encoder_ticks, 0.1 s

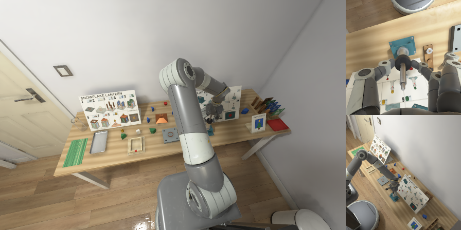R joints -14 51 -57 109 -109 -62 55, 511 -252 949, 0 0 -100, 32 95 0, 38, tips 0 -33 175, 30 109 170, 0 29 177, -30 106 171. Torso joints 833. Camera 14 140 1697, 62 -14 -77, -22 -98 0
1890,2626,1405,3287,809,1347,2673,38,0,-33,175,30,109,170,0,29,177,-30,106,171,833

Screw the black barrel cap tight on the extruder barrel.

1873,2648,1378,3287,844,1326,2848,23,0,-22,173,30,108,170,0,13,173,-30,101,174,833
